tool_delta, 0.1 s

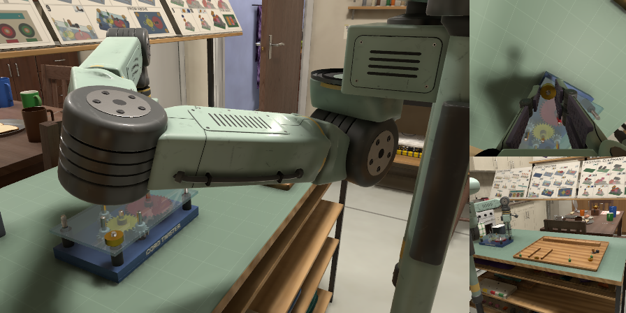R -191 303 695, 0 100 1, 100 0 4, 26. Base. Camera 384, 0 36 93, 100 0 0

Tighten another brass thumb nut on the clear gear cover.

R501501500500500555497 B500500500
